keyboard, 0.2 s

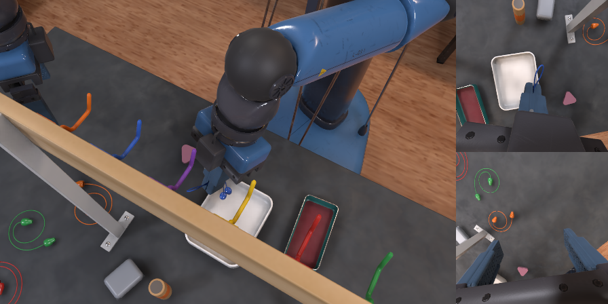R -298 484 329, -4 99 -9, -35 7 93, 94. L -34 529 204, -27 94 -22, -65 0 76, 0. Camera 665, -2 90 43, 100 2 0

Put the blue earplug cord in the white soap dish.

L> d2 f16
